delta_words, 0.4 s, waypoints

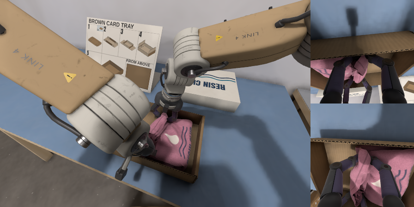R 28 416 329, -14 98 15, 92 18 -34, 3, tips 0 -11 144, 0 8 144. L -41 419 205, 5 95 32, -93 -7 36, 0, tips 0 10 143, 0 -7 144. Base. Head 0 45. Camera 1245, 0 71 70, 100 0 0

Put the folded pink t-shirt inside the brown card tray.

R right 13 down 2 near 6 tipnear 1 tipright 2 close 3t500527484i500464474 L right 9 down 1 near 2 tipright 2 close 1t500475485i500536474 B500500500
